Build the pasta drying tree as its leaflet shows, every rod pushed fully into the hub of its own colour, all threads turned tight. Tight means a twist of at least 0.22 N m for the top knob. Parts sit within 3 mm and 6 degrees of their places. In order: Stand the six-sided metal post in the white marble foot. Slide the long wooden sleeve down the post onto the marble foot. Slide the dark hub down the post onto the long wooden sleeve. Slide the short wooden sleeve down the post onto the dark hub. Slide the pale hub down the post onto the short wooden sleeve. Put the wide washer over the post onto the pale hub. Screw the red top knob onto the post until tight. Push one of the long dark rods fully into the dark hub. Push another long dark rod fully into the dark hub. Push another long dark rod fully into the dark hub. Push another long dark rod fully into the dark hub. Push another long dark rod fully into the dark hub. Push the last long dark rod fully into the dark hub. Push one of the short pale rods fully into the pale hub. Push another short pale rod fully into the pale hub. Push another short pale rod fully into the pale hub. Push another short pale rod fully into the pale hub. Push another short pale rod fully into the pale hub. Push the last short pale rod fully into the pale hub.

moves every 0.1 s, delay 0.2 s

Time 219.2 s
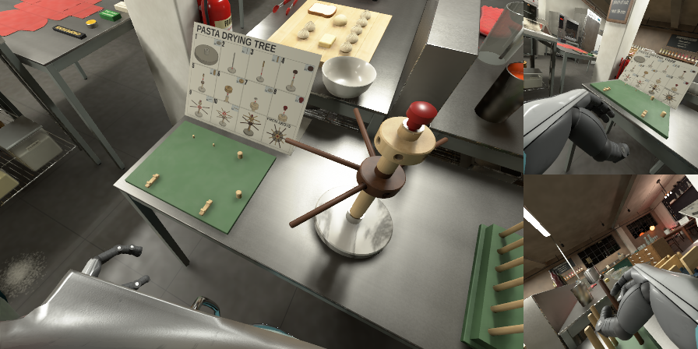C554 R647619284480508598596484521013t517527607i517567608m506544574e589597184 L432643292576550542549499413054t515488624i521419625m504419625e370562249

R508514515501502507500
R502506513500501503500
R500502505
hold
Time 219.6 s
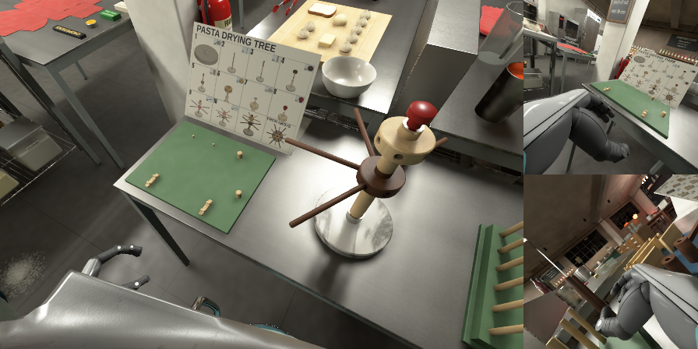C554 R653628287482500598598499518013t517527607i517567608m506544574e592599192 L432643292576550542549499413054t515488624i521419625m504419625e370562249

R500500500
R499500502
R498501509501500500500
R496501516
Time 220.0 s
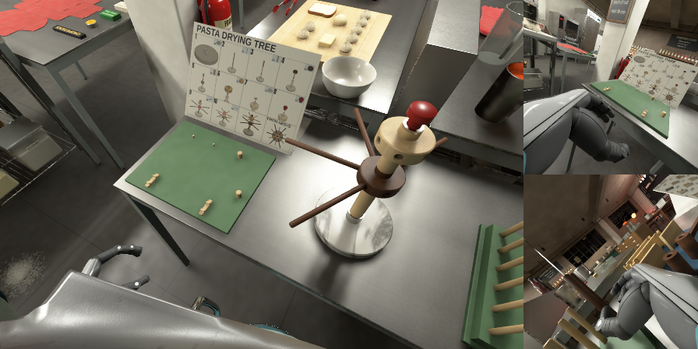C554 R653628288483501598598499517013t517527607i517567608m506544574e592599192 L432643292576550542549499413054t515488624i521419625m504419625e370562249

R496501518
R497500516
R499500509
hold
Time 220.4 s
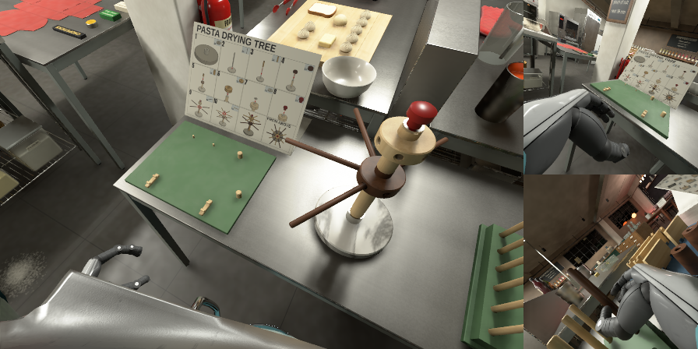C554 R652629294482500598598499518013t517527607i517567608m506544574e592601197 L432643292576550542549499413054t515488624i521419625m504419625e370562248

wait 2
Rt500505500i500495500
hold
Ri500495500
Ri500495500
